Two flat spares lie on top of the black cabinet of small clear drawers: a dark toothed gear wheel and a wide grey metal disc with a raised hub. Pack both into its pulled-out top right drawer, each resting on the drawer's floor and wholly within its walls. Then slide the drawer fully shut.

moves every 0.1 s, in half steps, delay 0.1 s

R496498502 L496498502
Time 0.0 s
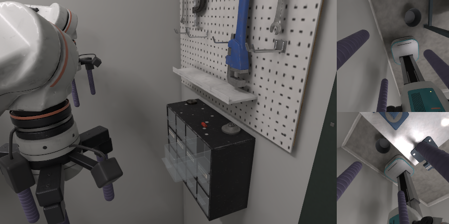C524 R464576310500600500535500406116e390546253 L420572436500600500535500406116e322505449

R496492502 L496492502
R496478502e504480505 L496480502e506484500
R496460502e504464505 L496462502e507466501
R496450502e504454505 L496452502e506458500
R496452502e502456506 L496452502e508460499
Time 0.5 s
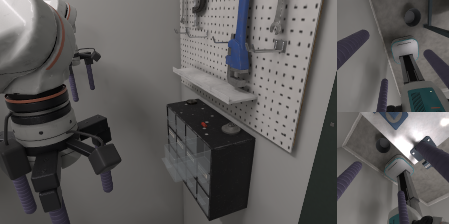C524 R464570310500600500535500406116e390541253 L420566436500600500535500406116e322501448

R496456502e504458505 L496458502e508462499
R496470502e504468500 L496472502e507466501
L496488502
hold
hold
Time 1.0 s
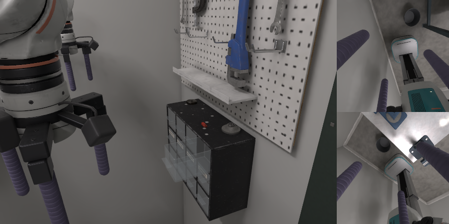C524 R464563310500600500535500406116e390532253 L420559436500600500535500406116e322491449

R496494502
hold
R497496503499496498460
R499498509500484496460
R503502516501468493460
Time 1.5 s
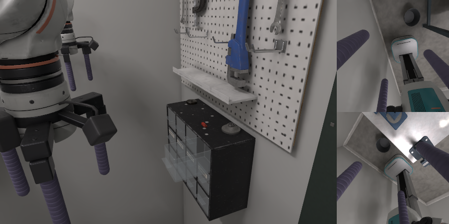C524 R464562310501600500538500407116e390532253 L420559436500600500535500406116e322492448

R507508527502444488460
R513512536501422482482
R518512538500410478500
R523514538497406477500
R529516538494406474500
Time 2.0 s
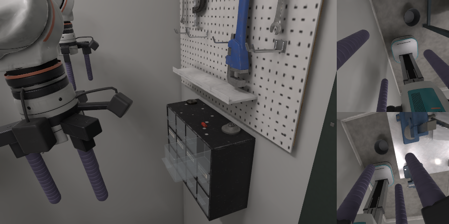C524 R468566318514599505586490450068e391535252 L420559436500600500535500406116e322492448

R533516538491406473500
R537516536486408471500
R542514539483410470500
R548514541480410469500
R551512544477410466500
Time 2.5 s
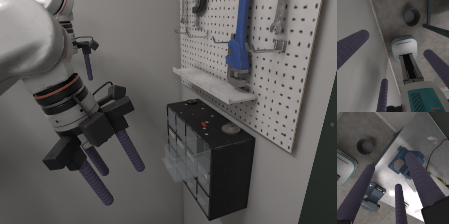C524 R480571329531594513587466537068e393538252 L420559436500600500535500406116e322492448

R552510545474412465500
R553506549472414464500
R555504553468416461500
R556502556466418460500
R555500559461420460500
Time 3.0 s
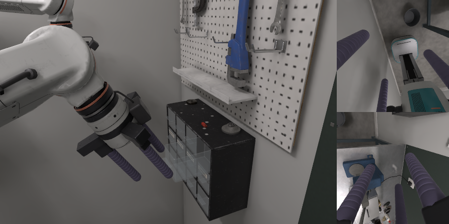C524 R496574342547586521516469594068e398539257 L420559436500600500535500406116e322492448

R553498562459422459500
R550498566458424457500
R549496569455426456500
R546496572452428453500
R542496573451432451500
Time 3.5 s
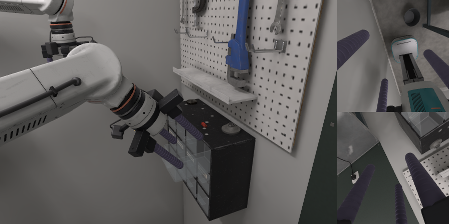C524 R511574360561574528443517581068e405538268 L420559436500600500535500406116e322492448

R539502577453438450500
R539508581457446451500
R537518587461454449500
R536522591465460448500
R535526592468466446500
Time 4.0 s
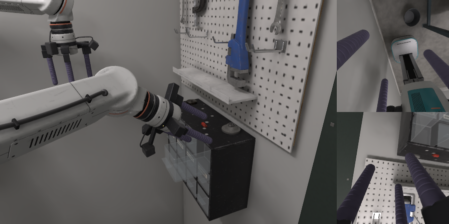C524 R522578382575556536434571526068e411539281 L420559436500600500535500406116e322492448

R534528590468470446500e531534567
R536526585468474450500e531542574
R542524573469478457500
R544520557472484464500
R542514539478490473500
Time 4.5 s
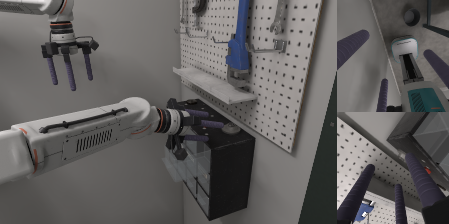C524 R533586405584533543470594486068e419547299 L420559437500600500535500406116e322492448

R528504521489494483500
R515500509494498492500
R504496500498500494500
hold
hold
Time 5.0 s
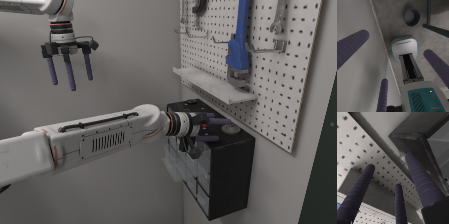C524 R539587409585528544481595476068e421551308 L420559437500600500535500406116e321491448

hold
hold
hold
R496496500
R495494498
hold
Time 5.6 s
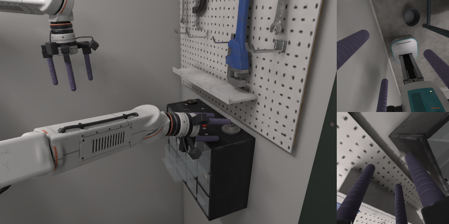C524 R539587409585528544481595476068e421551308 L420559437500600500535500406116e322492448

hold
R498498501
R504500505
R514502507
R525504513
R536504517
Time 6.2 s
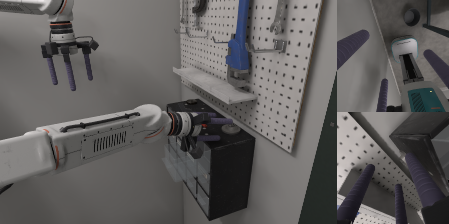C524 R541587410585528544481595476068e421552310 L420559436500600500535500406116e322492448

R539504520500500500500
R535504520
R526504515
R515506509
R505510502
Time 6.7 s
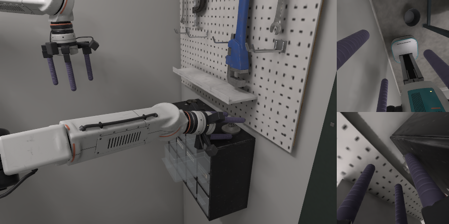C524 R552590415585528544481595476068e421557326 L420559437500600500535500406116e322491448

R497510499
R494508496
R492510497
R485510495499500503500
R477510492497500503500
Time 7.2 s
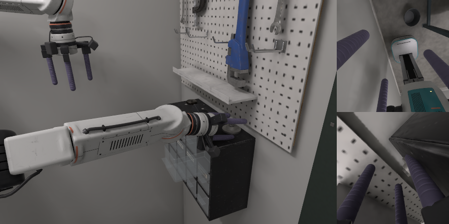C524 R553591416586527544482596477067e421559328 L420559437500600500535500406116e322491448

R466510486494500507500
R454510485493500509500
R447510481492500512500
R444510480492500512500
R447510483492500512500
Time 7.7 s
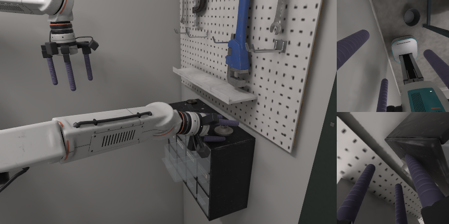C524 R545591413584534543475594475067e420551319 L420559437500600500535500406116e322492448

R454508485493500509500e495480472
R465498489
R475488491497500503500
R478476499497500508500
R477470503497502514487
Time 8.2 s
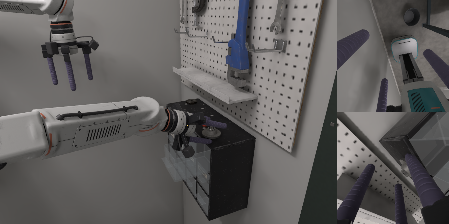C524 R535591410581541541469591471068e418544311 L420559437500600500535500406116e322492448

R473478509497504523500e494488522
R469488513495504530500e498498531
R468494516494504533500e499504539
R471498512495504528500
R478500509495504519500
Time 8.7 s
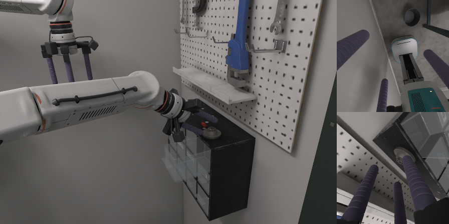C524 R529586412572559537449580469055e416539316 L420559437500600500535500406116e322492448

R486498504498502512500
hold
hold
hold
hold
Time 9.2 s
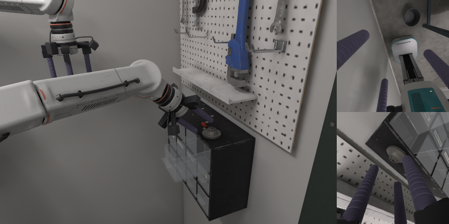C524 R526586413566567535441574469055e416539319 L420559437500600500535500406116e322491448

R507502506
R518506512
R532514519
R540518522
R532524519
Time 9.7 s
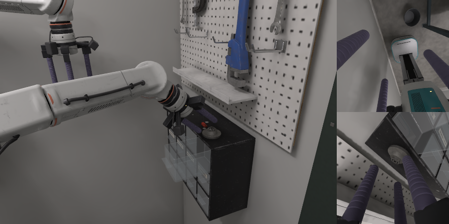C524 R531588416565567535441574469055e417544325 L420559437500600500535500406116e322492448

R521522513
R511518506499500498500
R503514501
R497508499
R497504497500502500460
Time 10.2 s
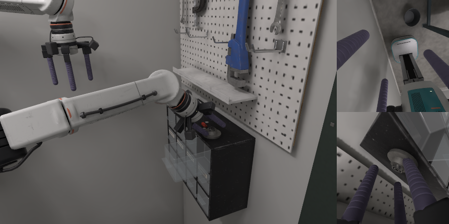C524 R537594420565567535441574468055e417553336 L420559437500600500535500406116e321491448

R497504497500500500460
R497506497500500500460
R497502497500500500460
R494502496500500500460
R494502496500500500460
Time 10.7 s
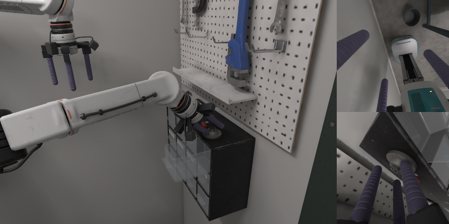C524 R537595420565567535441574469042e417554337 L420559437500600500535500406116e322492448

hold
hold
R495502498
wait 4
R494498496
R491490495
R480476489
R464462481
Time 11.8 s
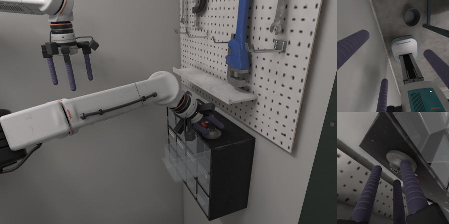C524 R537595420565567535441574468042e417553336 L420559437500600500535500406116e322492448

R446462471497502503500
R433470461495506509500
R429488456492510517500 L497498499
R430508453489512524500
R440518460489514526500
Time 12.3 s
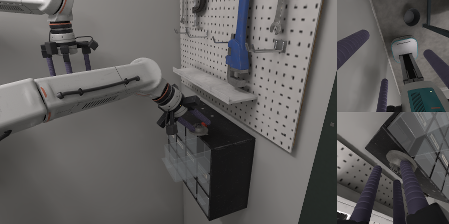C524 R523588411563572530435570469042e415538320 L420559436500600500535500406116e322491448

R452518468492512523500
R467512479493508514500
R483504490496504506500
R490498498499500503500
hold
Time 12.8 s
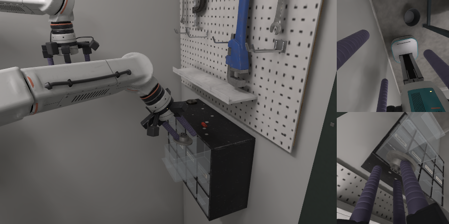C524 R513592404553583519422556471042e414533317 L421559437500600500535500406116e322492448

hold
hold
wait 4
R500504500
R502512499
R504524500
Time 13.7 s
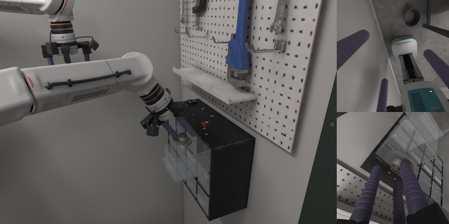C524 R513592404552583520422556471042e414534317 L420559437500600500535500406116e322492448

R508532503
R509538505
R508540503
R508540503
R508538503
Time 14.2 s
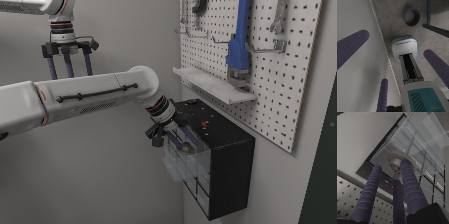C524 R516602405552583519422556471042e416539319 L421559437500600500535500406116e322492448

R508536503
R510530504
R511524506
R511520506
R511518506
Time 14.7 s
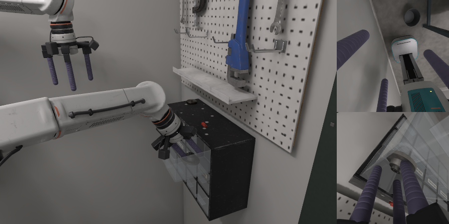C524 R520612406552583520422556471042e418546323 L420559437500600500535500406116e322492448

R512514503
R510512502
R508510503
R505506502
R503504501
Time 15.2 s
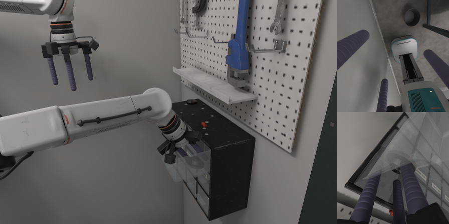C524 R523617408552583520422556471042e419551327 L420559437500600500535500406116e322492448

hold
hold
hold
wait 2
R497498497500500500510 L517502499502500495462
R497498497500500500504 L542506497503502488500
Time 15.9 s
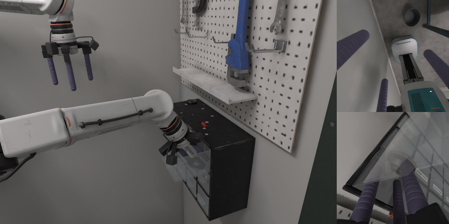C524 R524617408552583520422556471042e419552328 L420559437500600500535500406116e322492448

R497498499 L575510497509504481500
R500496500 L604514499514504472500
R497498499 L623518498516506467500e565526475
R495496498 L629518497518506466500e569532473
R488486497 L628516500521506467500
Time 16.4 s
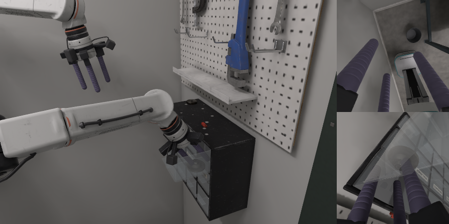C524 R524617408552583520422556471046e419552328 L444562436519598509532502405078e333495443

R480476493 L621516503523510466500
R471464488 L601516514524518470500
R467454488 L580514529526528474500
R467438490e488460488 L558514545527538478500
R468428492 L540514555531546480500
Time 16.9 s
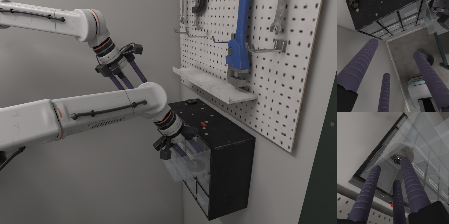C524 R520610406552583520423556471046e418545322 L474568439546586523520515403078e346503436

R469420487499500498500 L531516558532548482500e497514555
R473420477502498495500 L529516557532548482500
R478426459505496487500 L529516553532546484500
R480434441507494482513 L527514547532542484500
R479438429510490476500 L526514546533540482500
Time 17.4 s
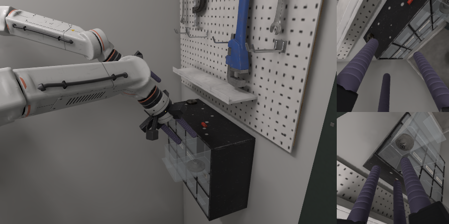C524 R513590400557579522426561471046e413531310 L485573454568570521482543411078e345506449

R479440424512490473500 L527514547534540479500
R480454437512492477500 L527514547534540479500
R484466457508492483500 L526516550534538479500
R492482482503496492500 L520516542530530483500
R498494496501500497500 L512514529521522487500
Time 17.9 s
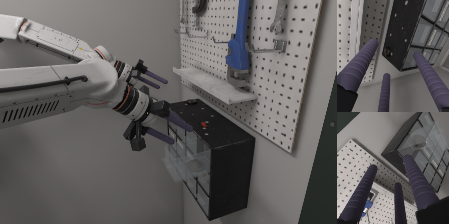C524 R508576383570563535444578472059e405526282 L493577467585551511464573441078e346510457

L508508523517518489500
R497498497 L507504521517516489500
L510504524520518485500
L516512532526522480500
L526516537529524477500
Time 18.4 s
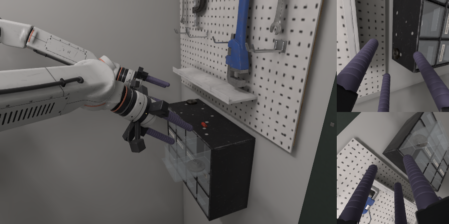C524 R508576382571562535445579473059e404526280 L497580474592539502464586464078e353512446

L540520529526520478500
L546518517519512483500
L543512504512506488500
L533504495505502491500
L516500496502500495500
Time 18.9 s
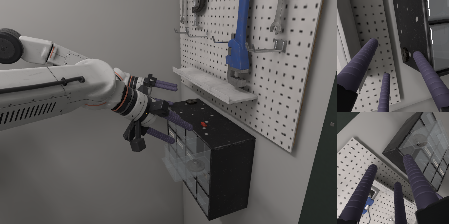C524 R508576383570562535445579473059e404526281 L509586480597524494475596488078e364527449

hold
hold
L496498502
hold
hold
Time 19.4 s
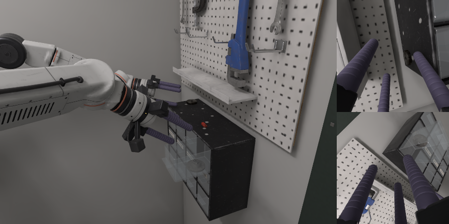C524 R508576382570562535445579473059e404526280 L511586480597522494477597489078e365530449

hold
hold
L493494499
L491494499
hold
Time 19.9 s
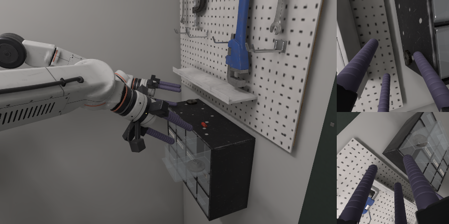C524 R508576382570562535445579473059e404526280 L511585480597522494477597489078e365529449

hold
L498500501
L506502500
L516502497
L531502496
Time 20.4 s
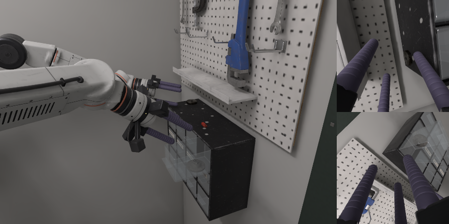C524 R508576382570562535445579473059e404526280 L512586480597522494477597489078e366530449

L540502496
L542504495
L540504496
L530506498
L516508497
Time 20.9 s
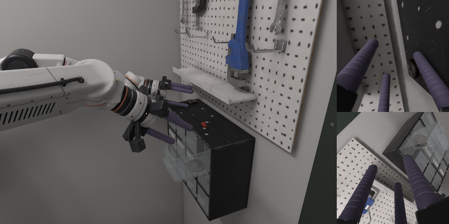C524 R508576382570562535445579473059e404526280 L524588478597522494477597489078e372543449

L506510498
L499508498
L495508498
L494508496
L493510490
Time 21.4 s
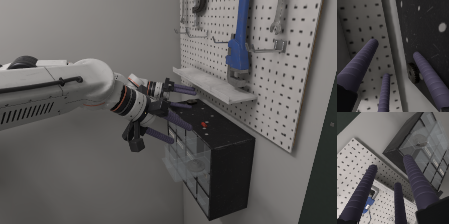C524 R507575382571562535445579473059e404526280 L526589478597522494478597490077e374549449

L492510482499502503500
L489510470498504505500
L485510461499508507500
L483510451499510509500
L482510442498514510500
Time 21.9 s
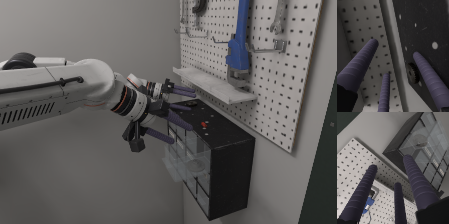C524 R508576382570562535445579473059e404526280 L525589471597524491475596492077e374546447

L483510440497516508500
L482510442499516507500
L481510441499516509500
L481510441499514509500e503496486
L484510442499514507500
